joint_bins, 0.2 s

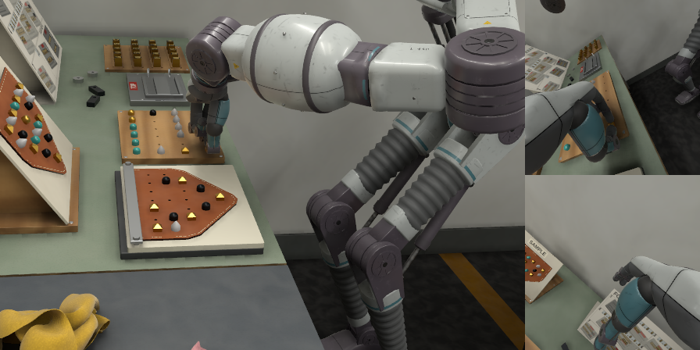R joints 109 36 -39 104 54 -111 43, 773 -186 1200, 0 0 -100, 100 0 0, 119, tips 21 -14 152, 30 130 154, 6 130 155. L joints 99 59 -83 119 96 -58 -43, 558 136 797, 1 5 -100, 10 99 5, 0, tips 24 -43 133, 27 -71 136, 9 -53 89. Torso joints 375. Camera 1036 1355 1357, -40 -81 -42, -91 41 8

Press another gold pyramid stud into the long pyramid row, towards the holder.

128 128 128 128 128 128 128 255 128 128 128 128 128 128 128 128 128 132 130 133 126 136 121 125 1 129 127 127 128 128 128 128 128 127 128
